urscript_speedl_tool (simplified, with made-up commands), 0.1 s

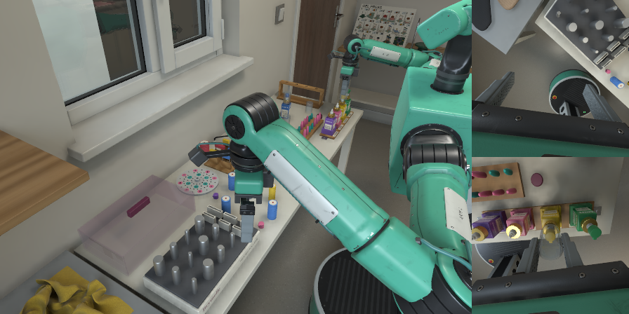R 496 628 1459, -1 100 -1, 45 2 89, 35. L 21 468 490, -2 100 -1, 3 1 100, 110. Base. Camera 783, 0 56 83, 100 0 0

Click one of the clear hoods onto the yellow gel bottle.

right: speedl(in_tool([0.004, 0.000, 0.033, 0.00, 0.00, 0.00]), a=5)
right: rq_move(198)
left: speedl(in_tool([0.000, 0.000, 0.000, 0.00, 0.00, 0.00]), a=5)
left: rq_move(0)
set_base([0.000, 0.000, 0.00])
